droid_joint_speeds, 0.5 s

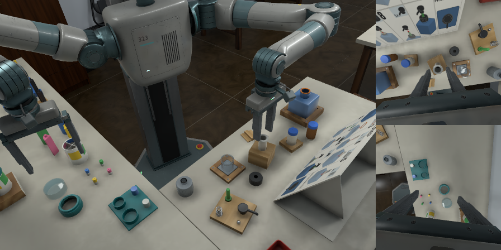R joints -8 125 8 119 120 -72 29, 438 -455 258, 0 0 -100, 0 -100 0, 128. L joints 93 37 -89 111 -87 92 -92, 561 157 137, 0 -1 -100, 24 -97 1, 50. Torso joints 648. Base. Camera 1116 -310 833, -70 26 -67, 44 89 -11

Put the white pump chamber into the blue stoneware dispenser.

[0.00, 0.00, 0.00, 0.00, 0.00, 0.00, 0.00, 0.00, -0.05, 0.01, -0.02, 0.00, -0.06, -0.03, -0.01, 0.61, 0.000, 0.000, 0.000, 0.000]
